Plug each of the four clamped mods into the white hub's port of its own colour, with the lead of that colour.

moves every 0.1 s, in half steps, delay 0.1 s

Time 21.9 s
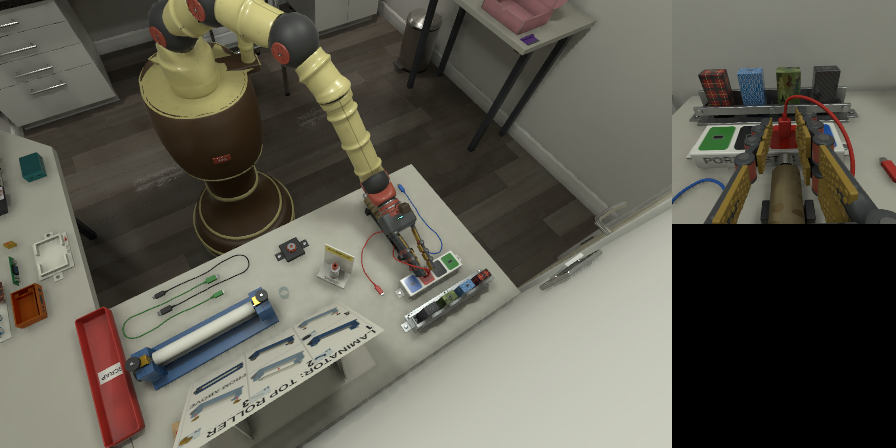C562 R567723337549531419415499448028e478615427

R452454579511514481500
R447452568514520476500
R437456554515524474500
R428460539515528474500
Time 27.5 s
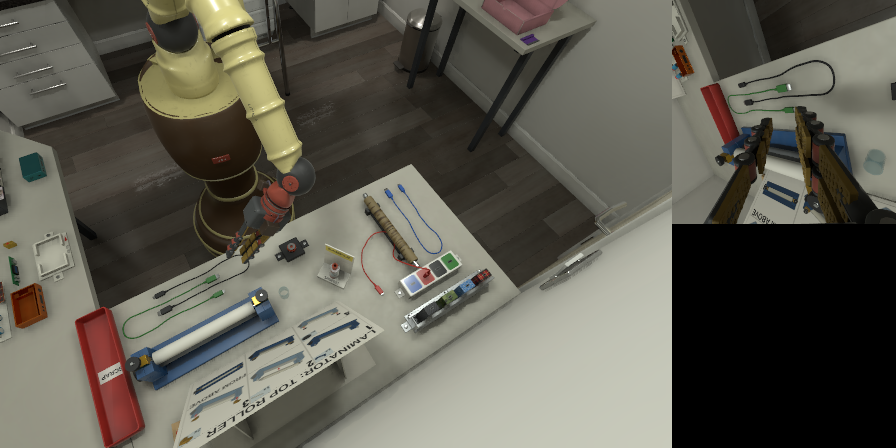C562 R444705333445579474580559512028e437578415

R456502475494534484500
R454504476494534484500
R454502476494536484500
R452502478492536483500
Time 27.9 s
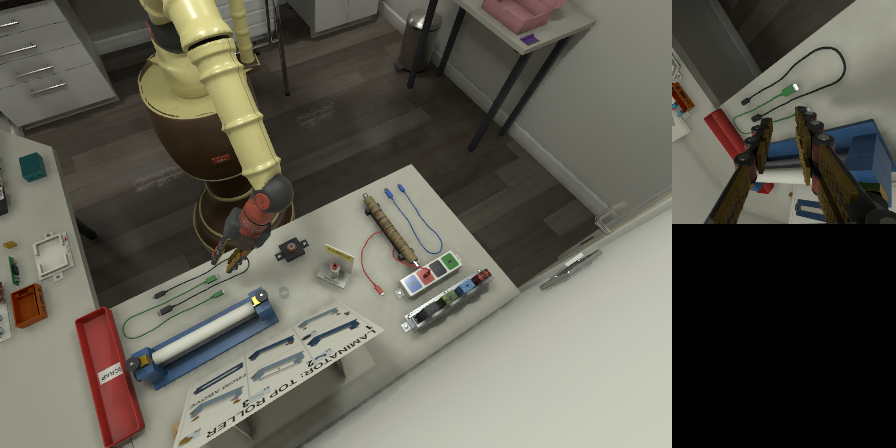C562 R435706328449584484586550488028e431579409

R452502475491534482500
R451502476490534483500
R452502475491534484500
R454504476491534484500
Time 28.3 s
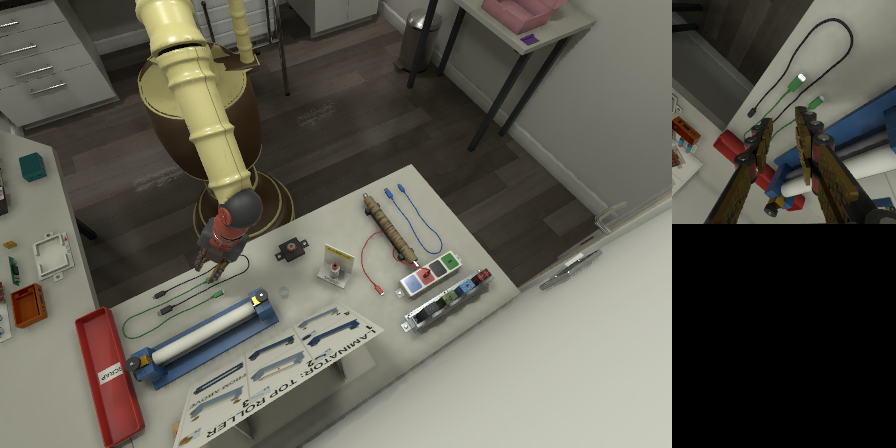C562 R425707323456589490585538464028e423579405

R451504476490534483500
R448504477488534482500
R448504477487534484500
R449506475487536484500
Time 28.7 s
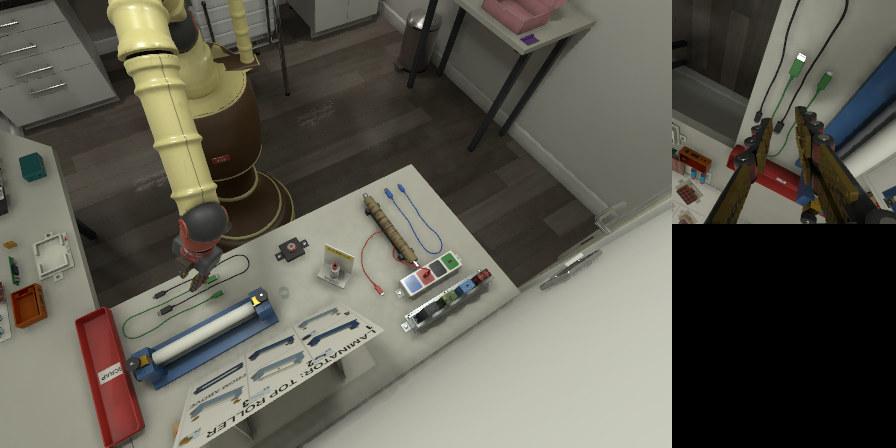C562 R415709317465593493577525441028e415579402

R451508476487536484500
R452510475487534484500
R450514478486534486500
R450518478487534487500
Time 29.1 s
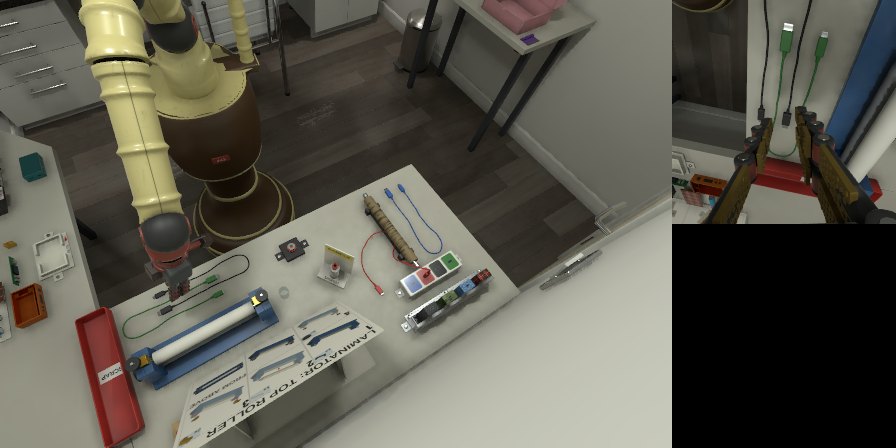C562 R405712312474596492561510422028e407580400

R453522480487532487500
R462526482491526489500
R470526487493518493500
R484516492
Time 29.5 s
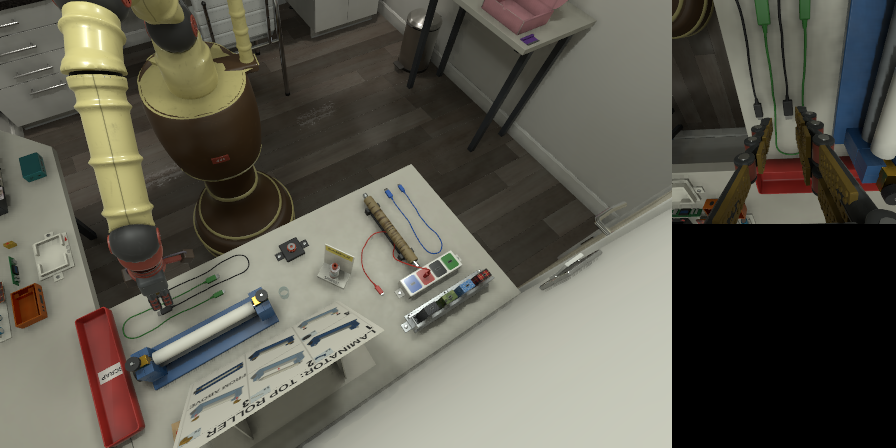C562 R397718308480597491546501411028e402584396

R494506501
hold
hold
hold
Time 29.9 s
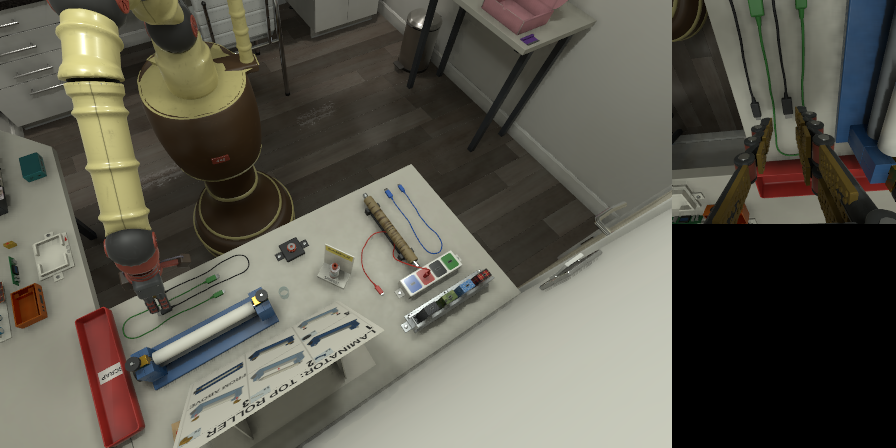C562 R396719307480597490545500411028e401584396

hold
R503496502
R505496503
hold
hold
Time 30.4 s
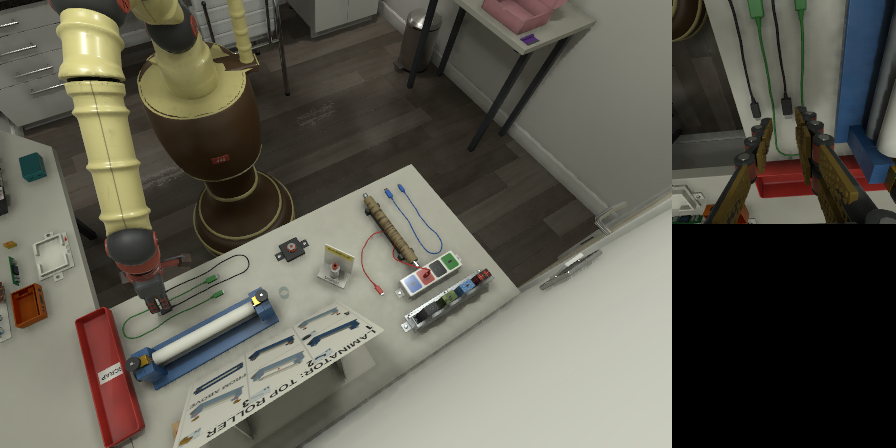C562 R397719308480597490545500411028e401584396

hold
R504524501500494500494
R507550500500490500500
R506560502500488500500
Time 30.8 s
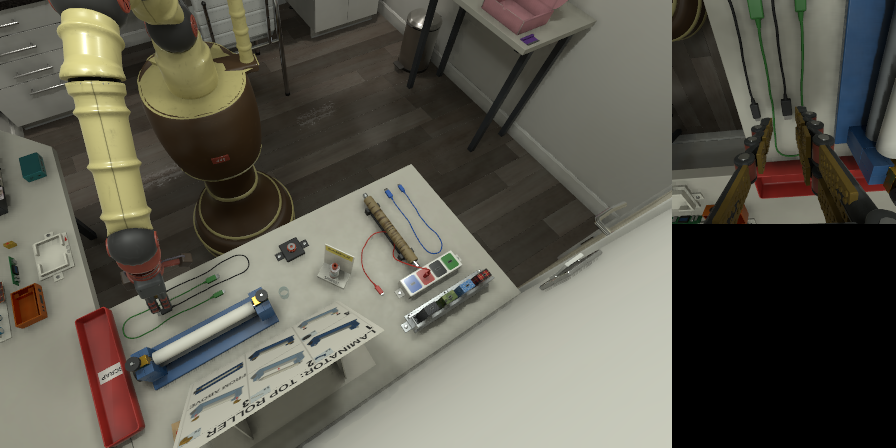C562 R397722307480597490547500412028e402587394

R503546499
R501532503498496499500
R501522503
R501508503
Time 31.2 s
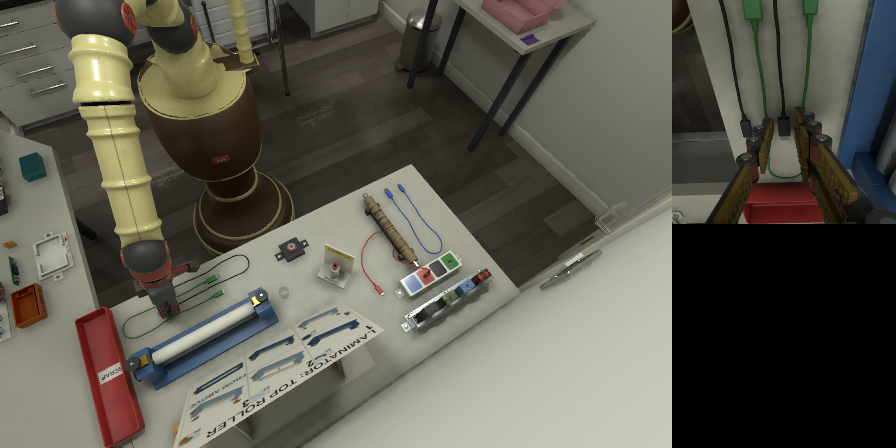C562 R398732307481597489551500414022e402592392

hold
R501502503500500500487
hold
hold
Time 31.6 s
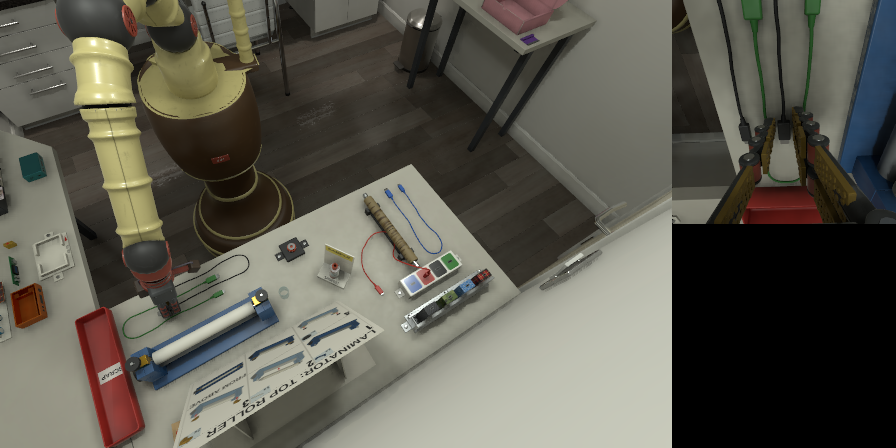C562 R398732307481597488552499414016e402592391

hold
hold
hold
hold
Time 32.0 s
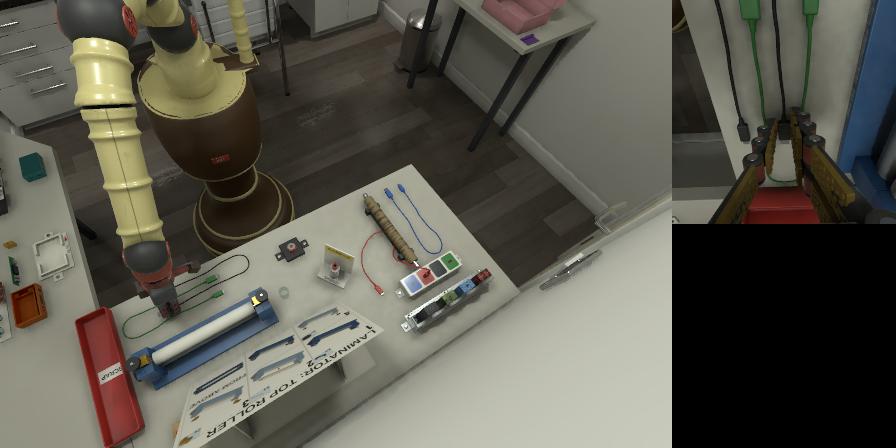C562 R398732307481597488552499414015e402592392

hold
R499462509
R499424509
R498388506
R498382511502502497500
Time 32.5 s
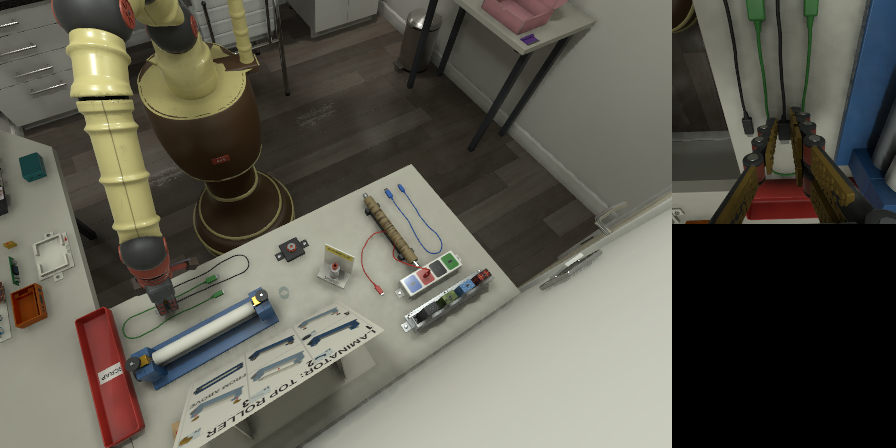C562 R398723307481597488552499414015e401584397

R497378508503504495500
R498380506504506493500
R498380506504506493500
R498380506504506493500
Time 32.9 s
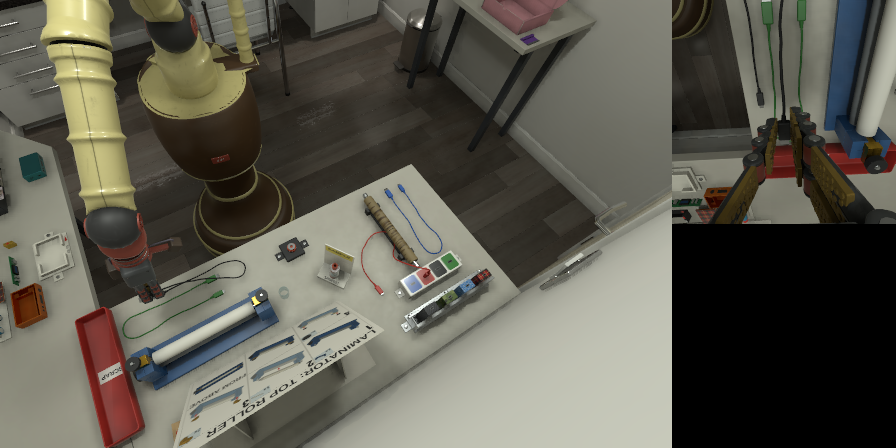C562 R398699309484598490549499413015e399572405

R500380507504506493500
R500378507503506492500
R498378506503506492500
R497378508503506492500
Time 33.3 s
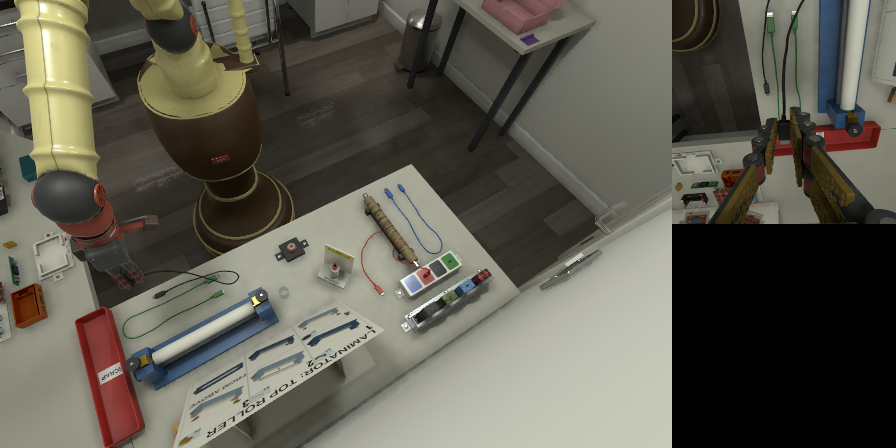C562 R397676310489599492546498411015e397563413

R497380508504506493500
R497380508504506493500
R498380506504506493500
R498378506503506492500
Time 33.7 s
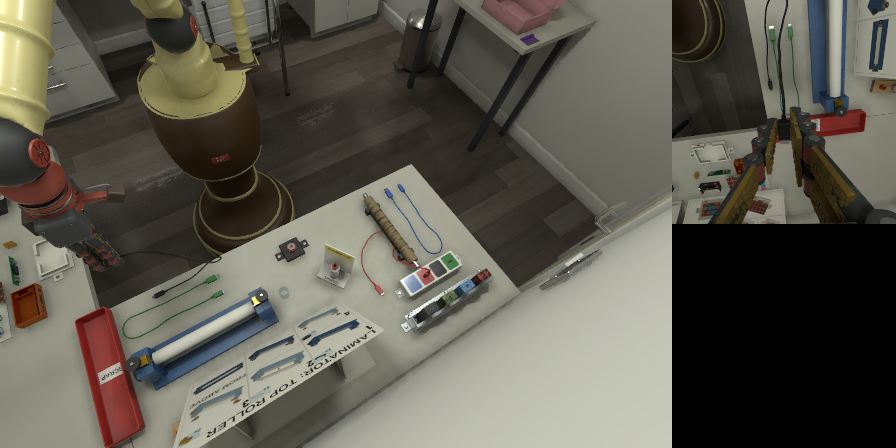C562 R397652311494600494542497409015e395558418

R499380509503506492500
R501380510503506492500
R505380513503506492500
R512382515504506493500
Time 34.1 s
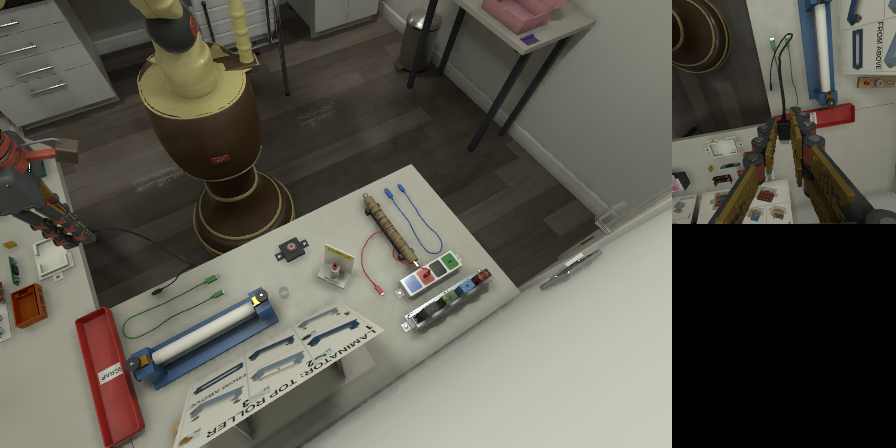C562 R397628312499600496538496408015e394554421

R523384520504506493500
R535388523503506492500
R548394530503504492500
R559404537503504492500
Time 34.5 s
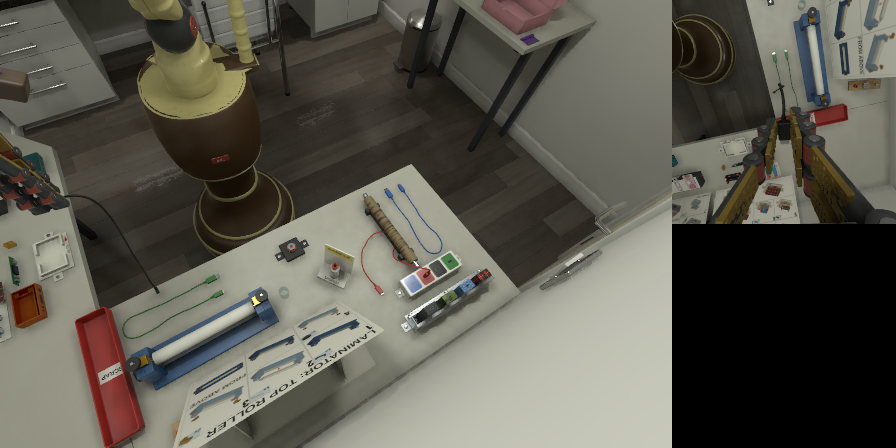C562 R402605315504600498534496406015e395553421

R572416544503506492500
R582428546503506492500
R592444550503506492500
R598456551503506492500
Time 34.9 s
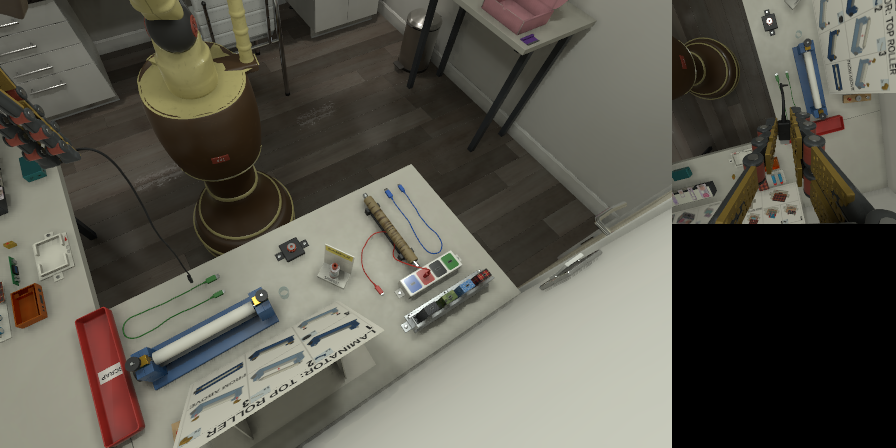C562 R417589323509600499530496405015e399550425

R601470554504506491500
R604480553504504491500
R604490553504504491500
R604494553504506491500
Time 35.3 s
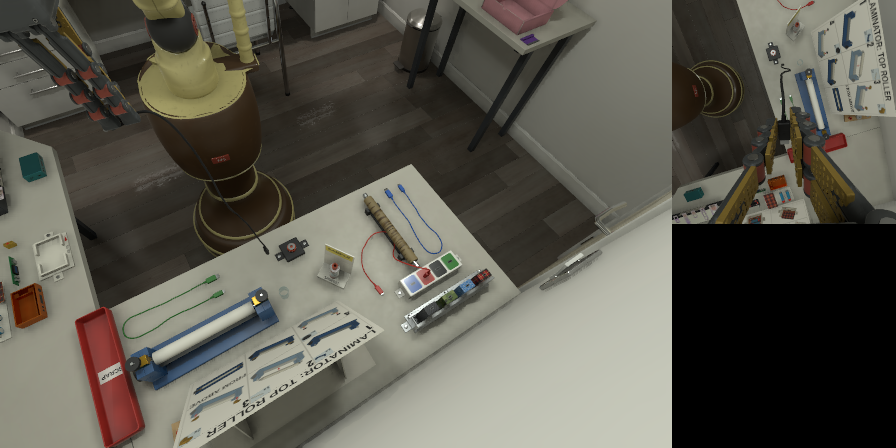C562 R438583334514599501526497404015e405548431

R602496552503506492500
R602496552501506491500
R602498552502506489500
R602498552502506489500
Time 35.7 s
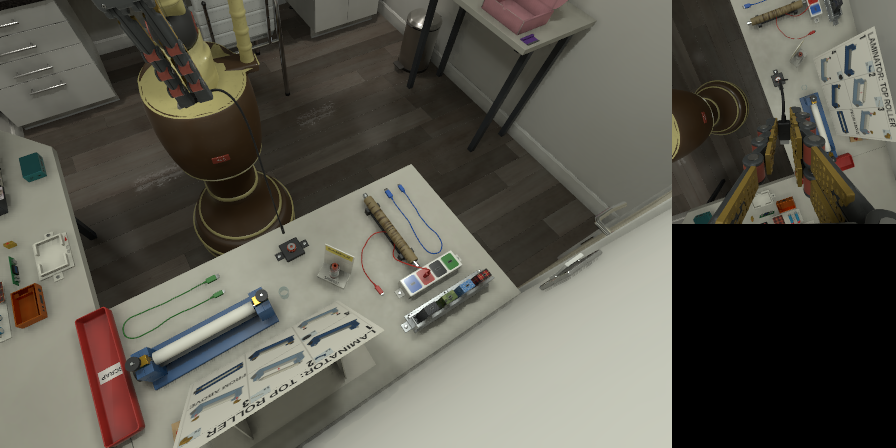C562 R460583344518598501522497402015e410546437

R602500552504506491500
R601502551504506491500
R601506551504506491500
R601510551502504489500
